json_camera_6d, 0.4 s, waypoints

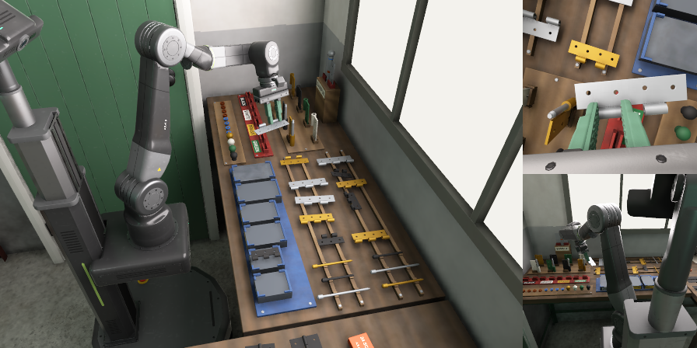R 46 -190 1370, 16 88 44, -86 34 -37, 24. Base. Camera 881, -2 -77 -64
{"arm": {"position": [0.046, -0.190, 1.370], "rotation": [0.479, 0.324, -0.816, -0.864, 0.340, -0.372], "gripper": 0.024}, "base": [0.000, 0.000, 0.000]}

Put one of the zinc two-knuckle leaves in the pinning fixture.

{"arm": {"position": [-0.013, -0.142, 1.362], "rotation": [0.171, 0.406, -0.898, -0.983, 0.127, -0.130], "gripper": 0.000}, "base": [0.000, 0.000, 0.000]}
